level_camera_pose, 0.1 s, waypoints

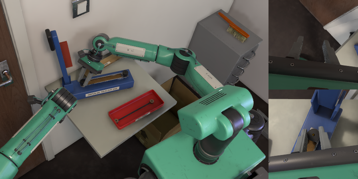R -101 1124 851, -35 81 -46, -80 0 60, 26. L -217 1039 576, -41 91 10, 24 0 97, 46. Base. Camera 1216, 10 80 59, 99 -12 0
R475781463465581454420500560026 L446760394459591510524500597046 B500500500

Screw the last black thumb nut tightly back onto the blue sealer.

R475781463450582470447499585021
